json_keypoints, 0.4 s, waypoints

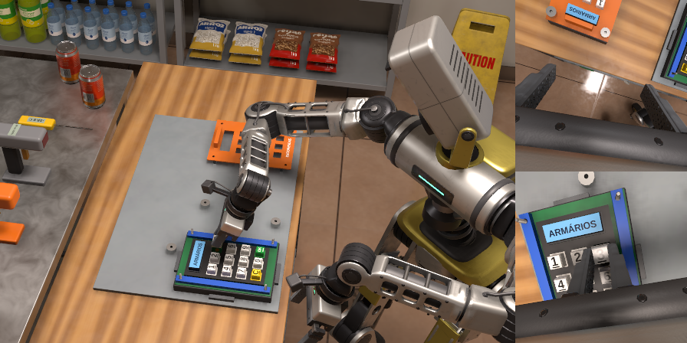R 462 -308 81, 26 -28 -92, -71 -70 0, 19. L 540 64 234, 33 -27 -90, -64 -77 0, 110. Base. Camera 1146 654 1472, -45 -55 -70, -79 61 3
{"right": {"points": [430.4, -274.8, 191.7, 476.0, -294.2, 80.6, 448.1, -321.5, 80.8]}, "left": {"points": [500.0, 97.4, 342.3, 498.5, 14.3, 234.0, 581.2, 114.6, 234.0]}, "base": [0.0, 0.0, 0.000]}

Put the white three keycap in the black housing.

{"right": {"points": [430.3, -275.4, 185.3, 469.3, -301.0, 74.2, 455.0, -315.1, 74.3]}, "left": {"points": [499.9, 97.4, 342.3, 498.4, 14.3, 234.1, 581.1, 114.6, 234.0]}, "base": [-0.2, 0.0, 0.000]}
